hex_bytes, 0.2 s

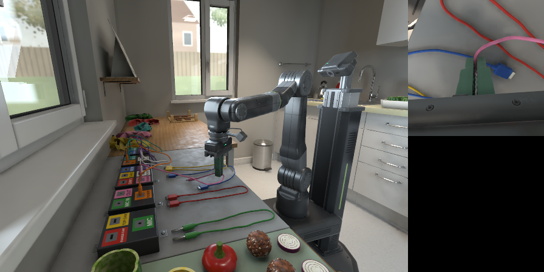R 48 300 649, 1 100 0, -56 0 -83, 3. Base. Camera 1103, 0 25 97, 100 2 0

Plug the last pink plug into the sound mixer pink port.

8617FD8D2800800800FFF800800800
